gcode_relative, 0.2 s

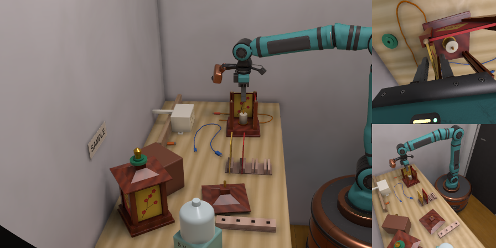R 584 -269 937, 0 0 -100, 21 98 0, 27. Camera 984 1448 1723, -7 -88 -46, -99 10 -5

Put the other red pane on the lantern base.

G91 G1 X0.0 Y0.2 Z9.3
